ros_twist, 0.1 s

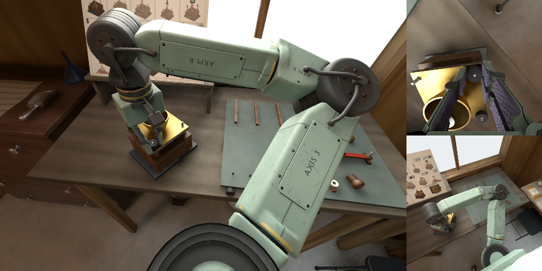R 509 178 136, 0 0 -100, -72 70 0, 24. Base. Camera 234 10 487, 66 9 -75, 13 -99 0

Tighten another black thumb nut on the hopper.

twist: {linear: {x: 0.000, y: 0.000, z: 0.000}, angular: {x: 0.01, y: 0.00, z: -2.02}}
gripper: {position: 0.000}
cmd_vel: {linear: {x: 0.000, y: 0.000}, angular: {z: 0.00}}
